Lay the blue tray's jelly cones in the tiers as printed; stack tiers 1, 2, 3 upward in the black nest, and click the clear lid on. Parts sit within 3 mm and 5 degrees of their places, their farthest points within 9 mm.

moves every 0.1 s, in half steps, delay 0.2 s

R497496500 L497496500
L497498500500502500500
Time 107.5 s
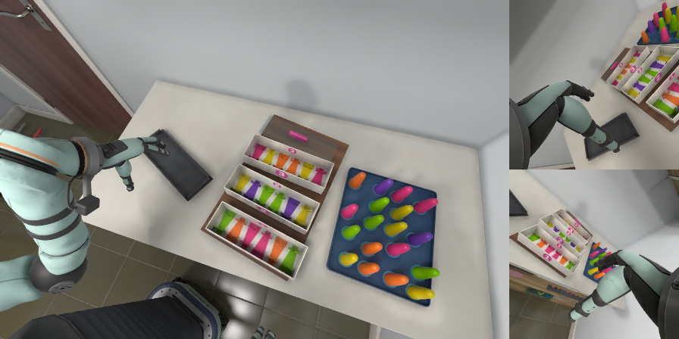C565 R487610221500600500559500581081t513490603i518589604m503590605e501590137 L437607303500600500441500420081t513510603i518411604m503411605e392623257

L496502504501508499500
L497510511504520499500
L498518515509536498500
L495524518513550499500e453528538
L492532521517560498500e442534543
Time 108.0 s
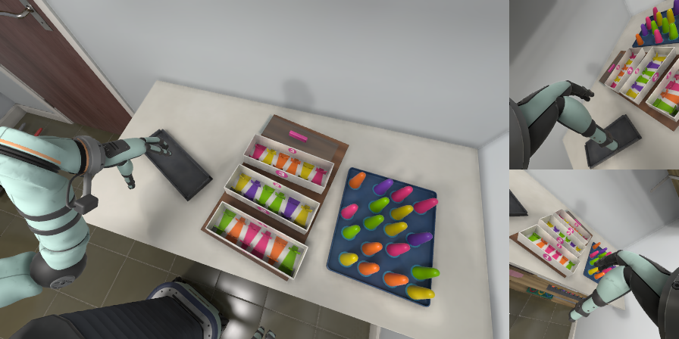C565 R487610221500600500559500581081t513490603i518589604m503590605e501590137 L437610306501600504429503430081t513510603i518411604m503411605e387626261

L489538518523570495500e423540549
L481544512526578493500e406540552
L474546505529584490500e392538548
L466550496532584487500e381534542
L460550486533582483500e373528536
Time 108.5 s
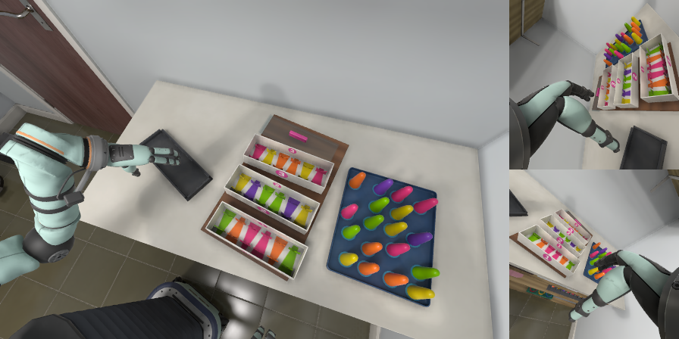C565 R487610221500600500559500581081t513490603i518589604m503590605e501590137 L434621310514597522402516492081t513510603i518411604m503410605e365636274

L454546477531576477500e369518529
L450540473525568474500e370508519
L449536471521558473500e376496511
L447530472518546472500e385488505
L450522478515534472500e398484502
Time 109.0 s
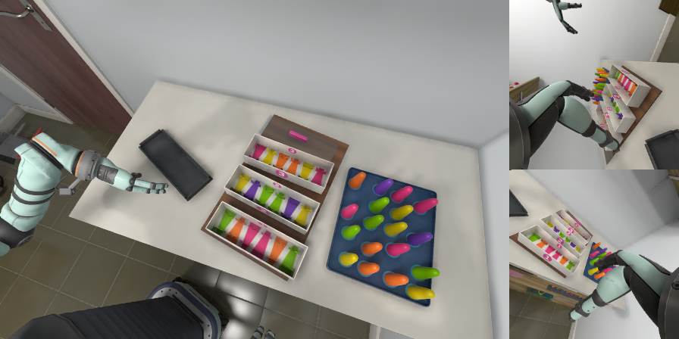C565 R487610221500600500559500581081t513490603i518589604m503590605e501590137 L424633304550582527424526560081t513510603i518411604m503410605e331640280

L457518483511522476500e412480499
L464514487506514480500e431480499
L472508493505510485500e451482497
L480504496505504490500e469488499
L490500498502502496500e486494499
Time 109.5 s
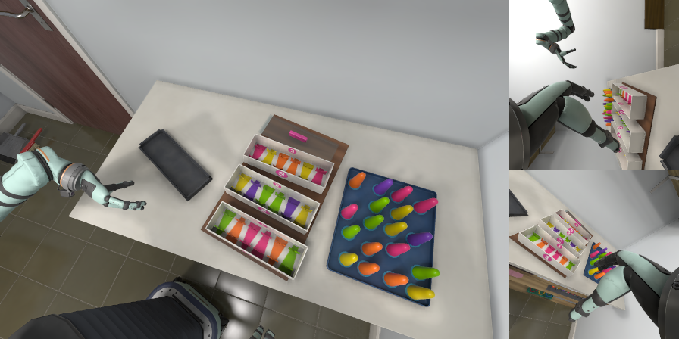C565 R487610221500600500559500581081t513490603i518589604m503590605e501590137 L414638300571567523444533576081t513510603i518411604m503410605e308635280

Le497498500
hold
L499498499
hold
hold
hold
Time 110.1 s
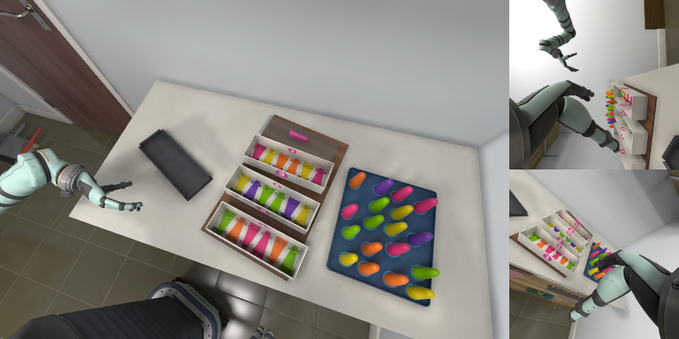C565 R487610221500600500559500581081t513490603i518589604m503590605e501590137 L413638300572565523445533577081t513510603i518411604m503410605e306634280

L497494497
hold
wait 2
R503506503t500505501i500495501m500495500
R511518509500496500500t500510501i500490501m500489500
R523536519500494500500t500511501i500487501m500488500
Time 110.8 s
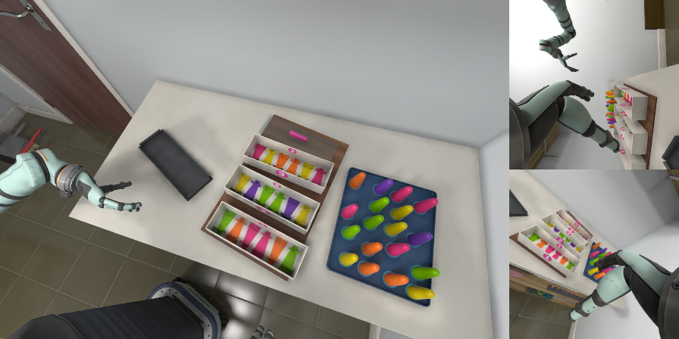C565 R488611222500600500559500581081t513491604i518588605m503589605e501591137 L412638300572565523445533577081t513510603i518411604m503410605e306634280

R536552530500492500500t500513500i500488500m500488500
R544566539501488499500t500504500i500498500m500499500e486588524
R548574543501488499500t501520499i500489500m500493499e481594526
R549578542501488499500t500503500i500497500m500496500e476584527
R548574540500488497500t500502500m500495500e476568527
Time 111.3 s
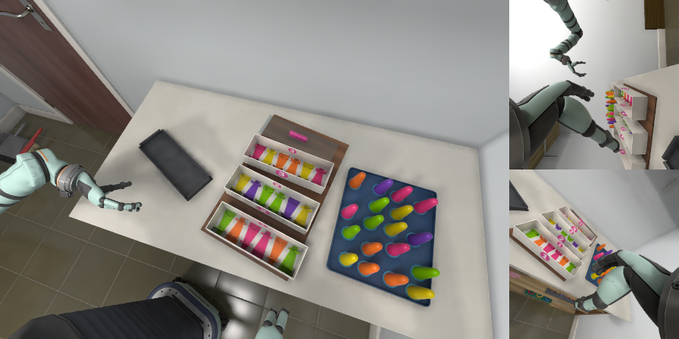C565 R498626231499600500552501586056t513506605i518574606m503576605e499609143 L412638300572566523445533577081t513510603i518411604m503410605e306634280

R538560533500490497500e481550526
R526542522501494499500m500499500
R515522513501496499500
R505508506
R501502501
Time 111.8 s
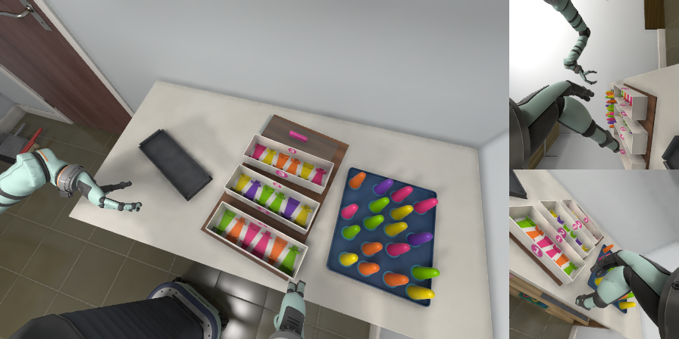C565 R507641239500600500545500589050t513509605i518571606m503571605e494621148 L412638300572565523445533577081t513510603i518411604m503410605e306634280

hold
hold
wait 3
R497494497
R497492497
hold
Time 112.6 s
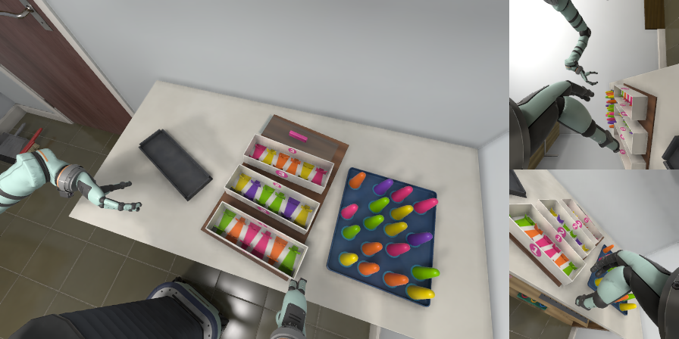C565 R508642239500600500545500590050t513508605i518571606m503571605e494621148 L412638300572565523445533577081t513510603i518411604m503410605e306634280

hold
hold
B501498501
B505493504
B511485508
B517477513
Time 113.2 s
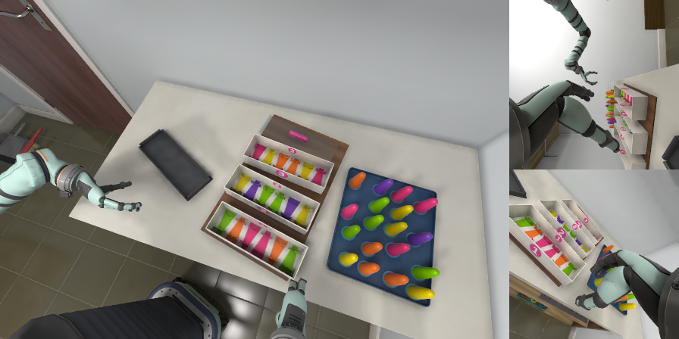C565 R508641239500600500544500590050t513508605i518571606m503571605e496621149 L412638300572565523445534576081t513510603i518411604m503410605e307634279

B522469517
B527463520
B532458523
B535453526
B538449528
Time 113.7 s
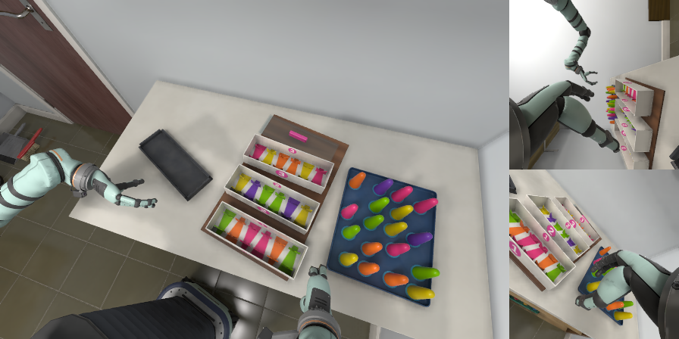C565 R524641247500600500539500592050t513508605i518571606m503571605e520621158 L425638302570565528440533573081t513510603i518411604m503410605e323634275

B540447530
B541446530
B541446530
B539448529
B537450528
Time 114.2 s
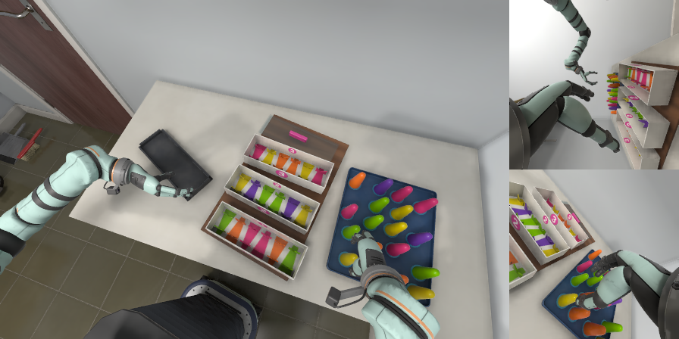C565 R552641265500600500528500596050t513508605i518571606m503571605e558621176 L448638309567566535433533566081t513510603i518411604m503410605e349634270

B535453526
B532458524
R495496498 B527464520
B522470516
B517477513
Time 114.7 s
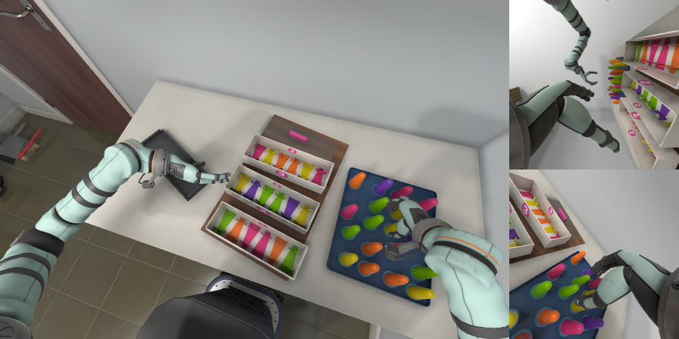C565 R575641284500600500519500598050t513508605i518571606m503571605e589621194 L467638317563566542426533559081t513510603i518411604m503410605e371634268

B511484509
B505493504
hold
hold
hold
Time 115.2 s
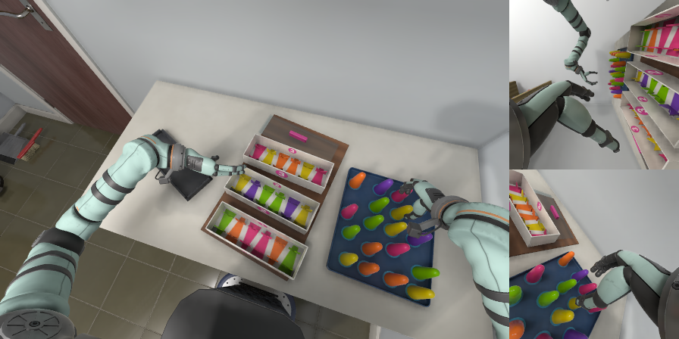C565 R583642291500600500515500599050t513508605i518571606m503571605e598621200 L474638320561566544424533556081t513510603i518411604m503410605e378634268

hold
hold
hold
hold
hold
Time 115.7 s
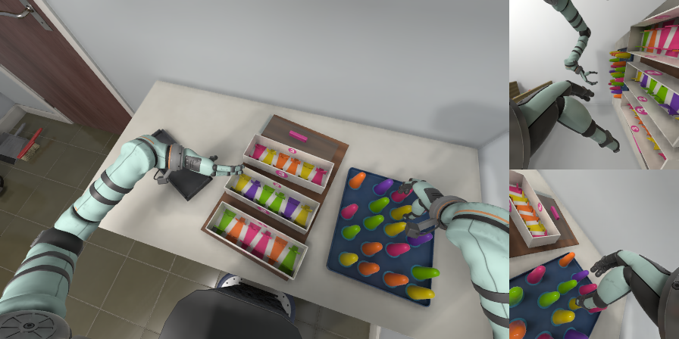C565 R582641291500600500515500599050t513508605i518571606m503571605e597621200 L473638320562566544424533556081t513510603i518411604m503410605e378634268

hold
R496500497i500499500m500499500 L508498494t500499500i500501500m500501500
R491506495500498500500t500502500 L522502485501502497500t500494501i500506501m500507500
R485512492500494500500t500506500i500496500m500498500 L541506474501506493500t500489501i500511501m500512500
R479518488500492500500t500501500i500499500m500499500 L560508463502508490500t500485501i500514501m500512500
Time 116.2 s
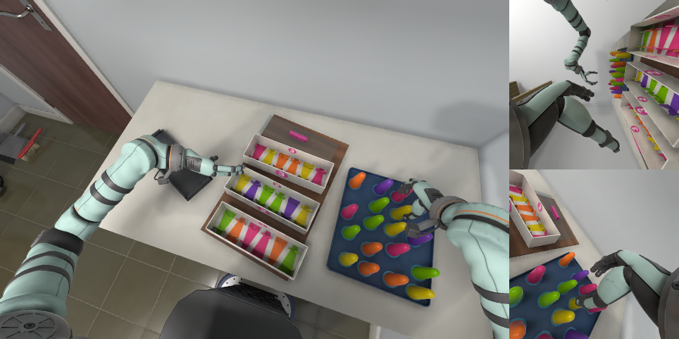C565 R582642291500600500515500599050t513508605i518571606m504571605e597622200 L474638319562565544425534556081t513510603i518412605m503411605e379635268

R474524486500490500500t500505500i500496500m500497500 L575510456503510488500t500487500i500512500m500512500
R469526486500488500500t500498500i500500499m500499500 L583512450503510488500t500489500i500511500m500512500
R467528487500488500500 L588514448502510486500t500488500i500511500m500512500
R466530485500488500500i500502500 L590514447502512486500t500494500i500504500m500507500
R466528485501488502500 L587514446502512486500t500495500i500505500m500505500
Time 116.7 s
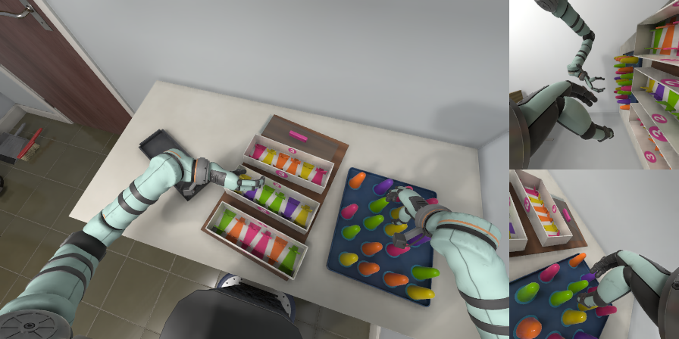C565 R575648288500600500506500600043t513512605i518567605m504568605e595626197 L494642308572558540433540563049t513492605i518430606m504430605e393645266

R468528484500488500500 L587514446502510486500t500501500i500501500m500501500
R466528485500488500500 L588514448503510488500t500497500i500504500m500501500
R466528485500488500500 L586514449503512488500t500499500i500502500m500502500e579522476
R471526485500490500500 L577512453501510488500t500497500i500503500
R474522488500490500500 L565510461501508488500t500493499i500505499m500504499e552506489
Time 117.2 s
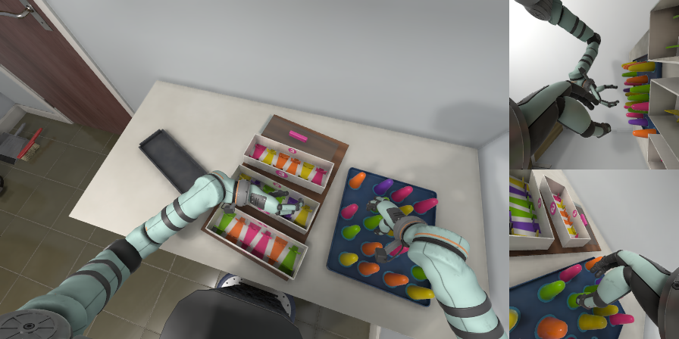C565 R566657284500600500494500600046t513510605i518569605m504569605e592631193 L520646294582547532446546571037t513486605i518437606m504436605e414652261

R481514491 L545506473503506492500t500499500i500499500m500501500e530498503
R489506494500496500500 L523502483500504496500i500498500e515496508
R492500497 L509500491m500499500e504496509
Li500499500m500499500e499494512
hold
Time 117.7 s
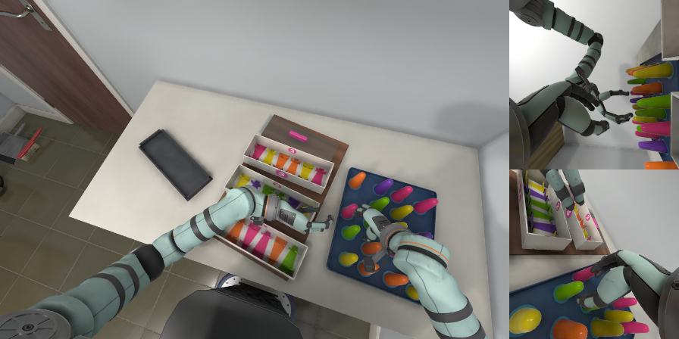C565 R562662282500600500488500599046t513510605i518569605m504569605e590633191 L533649286587540527454549574032t513483605i518438605m504438605e422653261

hold
hold
hold
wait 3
R497506499t500506500i500494500m500494500
R497516499t500511500i500489500m500490500
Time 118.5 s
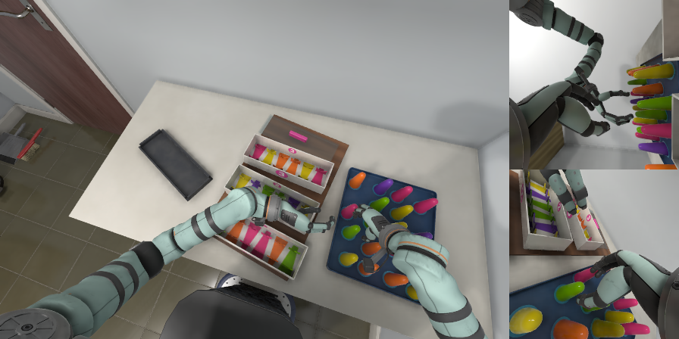C565 R561662282500600500488500599046t513510605i518569605m504569605e590633191 L534649286587540527454549574034t513484605i518437605m504438605e421652262

R497528499t500504500i500498500m500499500e484520494
R497538499i500499500m500499500
R496534497t500503500i500496500m500496500
R497522499t500505499i500495499m500497499
R497512499t500502500i500498500m500498500
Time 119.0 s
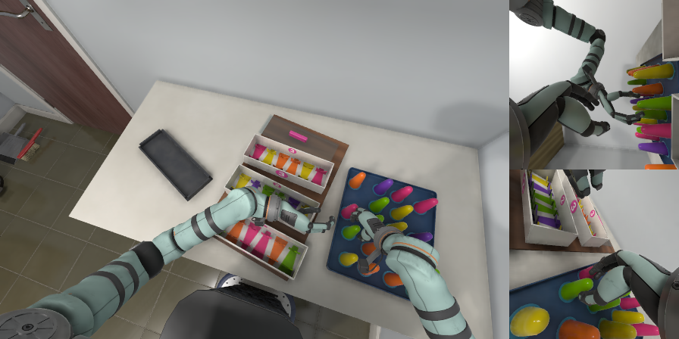C565 R561671282500600500488500599034t513516605i518563606m504562605e586638190 L534649286587540527454549574034t513484605i518437605m504438605e421652262

R497504499t500502500i500499500m500499500
Rt500506499i500496500m500498500
Rt500501500i500499500m500499500
Rt500506499i500496500m500498500
Rt500498500i500501500m500499500
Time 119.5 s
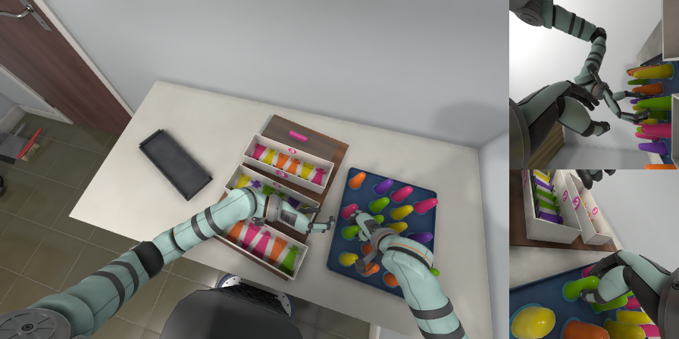C565 R561673282500600500488500599023t513522604i518557605m504559605e586638189 L534649286587540527454549574034t513484605i518437605m504438605e421652262

Rt500501500i500498500m500498500
R497498499t500498500i500495500m500495500
R497500499i500495500
Ri500499500m500495500
Ri500501500m500495500
Rm500495500
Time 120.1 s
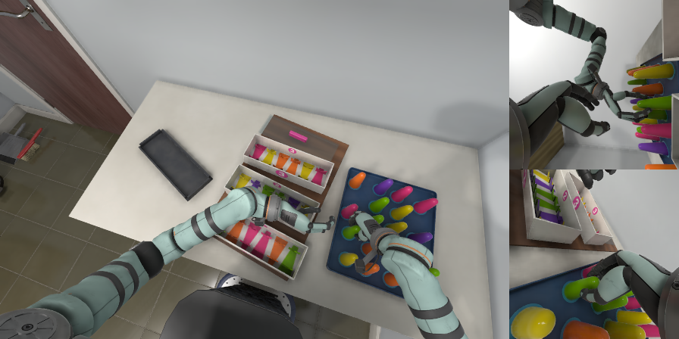C565 R561673282500600500488500599020t513521604i518554606m504554605e586639189 L534649286587540527454549574034t513484605i518437605m504438605e421652262

Rt500503499i500496499m500500499
Rt500508499i500493499m500500499
R499498498t501512498i500492498m500499499
Rt500509498i500495498m500498499
Ri499494498m500497499
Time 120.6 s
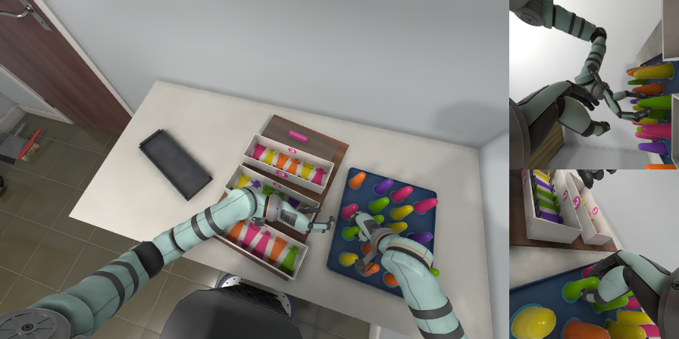C565 R561673282500600500488500599018t513522604i518552605m504553605e586639189 L534649286587540527454549574034t513484605i518437605m504438605e421652262

R497500499
hold
hold
Rt502509498m500497499
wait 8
R497490499
R496478502499500503500
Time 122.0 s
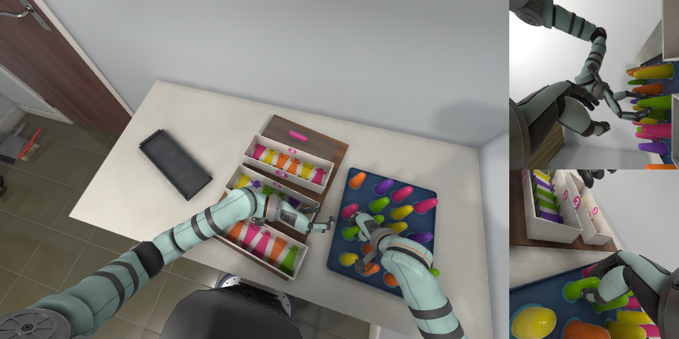C565 R561673282500600500488500599018t513522604i517552605m503552605e586639189 L534649286587540527454549574034t513484605i518437605m504438605e421652262

R494462511496500506500
R489452523491500509500
R480446538485500516500
R473446550482500522500
R469448556479500525500
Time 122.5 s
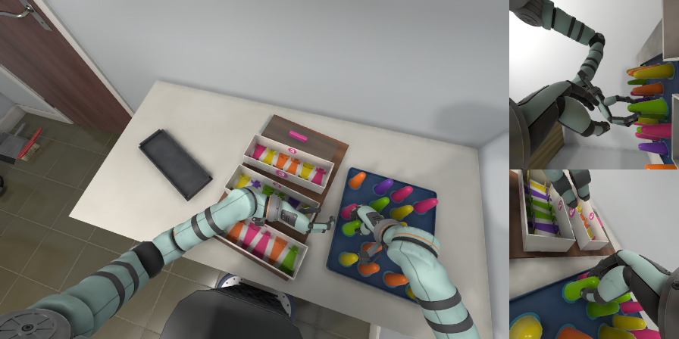C565 R559664287492599493488506599018t513522604i517552605m503552605e589634199 L534649286587540528454549574034t513484605i518437605m504438605e421652262

R469448561476500529500
R469448561476500529500
R467450562478500528500
R468452559478500528500e467468586
R470454554479500525500
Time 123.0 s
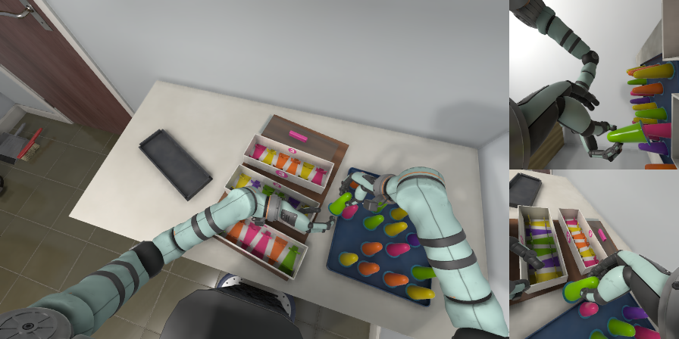C565 R550650303467590472484524596018t513522604i517552605m503552605e587624224 L534649286587540528454549574034t513484605i518437605m504438605e421652262

R476464542485502520500
R483474530489502514500
R488484517494500507500
R494490505497500504500
hold
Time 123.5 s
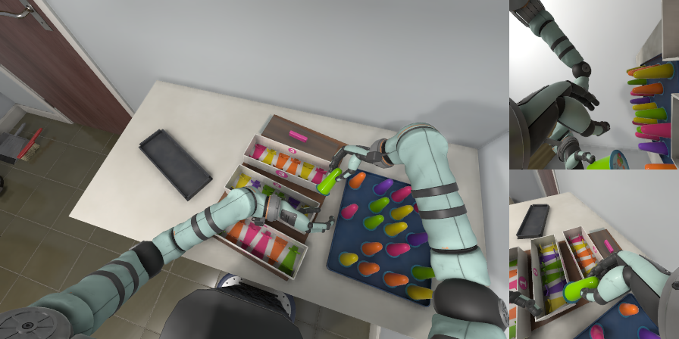C565 R544642314453578459479535591018t513522604i517552605m503552605e580617239 L534649286587540528454549574034t513484605i518437605m504438605e421652261

R499496498
hold
hold
R498496492499498498500 L498490505502500504500t500502500i500498500m500498500
R498494486497494499500 L500482513500502509500
R499490474491486500500 L503470525498502514500t500502500
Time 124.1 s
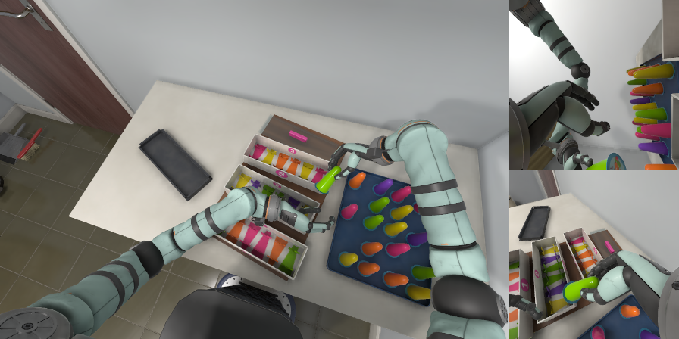C565 R544642313453578458478535591018t513522604i517552605m503552605e580616239 L533648287587541528454548574034t513484605i518437605m504437605e421652263

R498486463486480498500 L506464537499502521500
R499486465486482498500 L513470538499504521500
R499488470488486499500 L521480535499504516500
R499490478494490501500 L520492524501502511500
R499492487497494499500 L516498510501500506500
